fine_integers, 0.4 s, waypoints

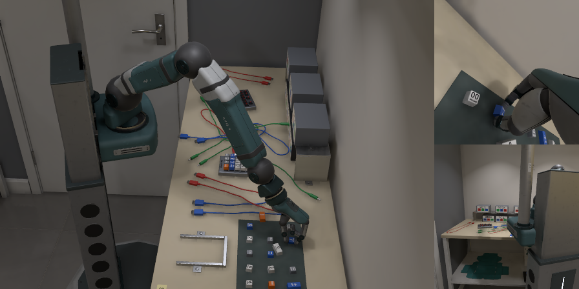R 469 -467 18, -11 -17 -98, 83 -56 0, 6, tips 14 31 125, 16 60 126, 6 44 69. Base. Camera -10 -1475 1184, 19 78 -60, 97 -24 0
46895,-46749,1754,26725,14260,-2776,576,1437,3130,12453,1582,6019,12568,650,4392,6915,0,0,0

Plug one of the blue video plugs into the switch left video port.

46841,-46804,1534,26693,14295,-2806,961,1445,2862,12437,1582,6323,12558,644,4387,6897,-3,0,0
